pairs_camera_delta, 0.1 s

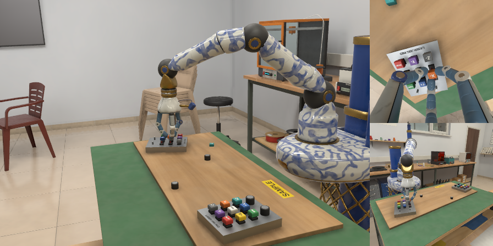R -56 44 1358, 3 97 26, -74 19 -65, 18, tips 0 -16 146, 15 8 146, -16 9 146. Base. Camera 462, -4 -97 -25

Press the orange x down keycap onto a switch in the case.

position x=+1 y=+7 z=+2 rotation rx=+0.7 ry=+0.7 rz=-0.8 grip=-15 thumb thumb_x=+0 thumb_y=+5 thumb_z=-2 index index_x=-6 index_y=-3 index_z=-3 middle middle_x=+5 middle_y=-4 middle_z=-3 | base forward=+0 left=+0 turn_left=+0.0
